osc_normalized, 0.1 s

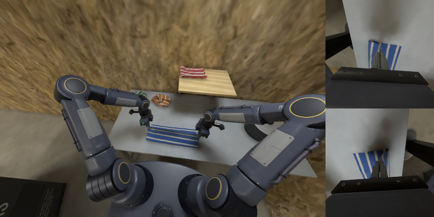R 382 -185 100, -12 8 -99, -99 4 12, 2. L 403 166 101, -16 -8 -98, 99 -3 -16, 2. Base. Head 8 52. Camera 48 11 791, 61 9 -79, 14 -99 0

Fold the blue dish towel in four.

[0.049, 0.004, -0.033, 0.003, 0.037, -0.002, 1.00, 0.048, 0.001, -0.039, -0.006, 0.042, -0.001, 1.00, 0.000, 0.000, 0.000, 0.000, 0.000]
